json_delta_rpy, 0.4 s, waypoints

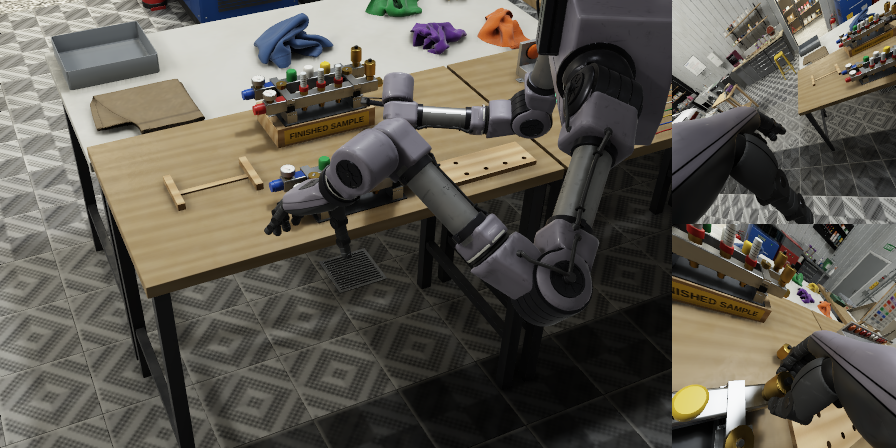R 385 -465 111, 0 0 -100, -10 -99 0, 29, tips 16 25 124, 22 68 126, 5 69 125, -12 43 56, -28 40 50. L 480 400 458, 0 0 -100, -82 57 0, 96, tips 15 12 123, 26 -105 124, 5 -106 125, -16 -106 122, -40 -102 103. Base. Camera 333 1490 1335, 8 -79 -61, -99 -10 -1

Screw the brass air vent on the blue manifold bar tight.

{"right": {"position": {"x": 0.9, "y": 0.0, "z": 0.3}, "rotation": {"roll": -0.4, "pitch": -0.2, "yaw": 51.6}, "grip": 0.43, "thumb": {"thumb_x": -0.1, "thumb_y": -5.5, "thumb_z": -0.1}, "index": {"index_x": 1.0, "index_y": 7.3, "index_z": -0.4}, "middle": {"middle_x": 0.0, "middle_y": 6.5, "middle_z": -0.2}, "ring": {"ring_x": 0.0, "ring_y": -3.0, "ring_z": 7.0}, "little": {"little_x": 1.0, "little_y": -2.0, "little_z": 6.0}}, "left": {"position": {"x": 0.3, "y": -0.1, "z": 0.1}, "thumb": {"thumb_x": 0.0, "thumb_y": -0.1, "thumb_z": 0.0}}, "base": {"forward": 0.1, "left": 0.0, "turn_left": 0.0}}
